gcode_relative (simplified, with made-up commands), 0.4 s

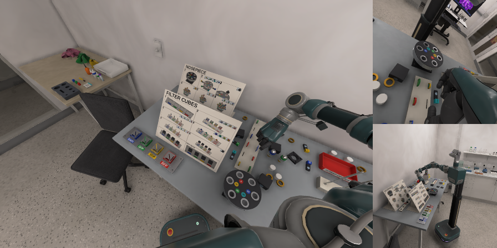R 328 -457 143, 0 0 -100, -40 92 0, 25, tips 16 19 107, 16 75 108, 6 43 74, -10 40 66, -21 39 60. Base. Head -14 51. Camera 125 -25 678, 61 -15 -78, -24 -97 0

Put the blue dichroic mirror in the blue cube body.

G91 G1 X32.5 Y-30.5 Z-65.3 A0.6 B0.2 C13.2 S25.3
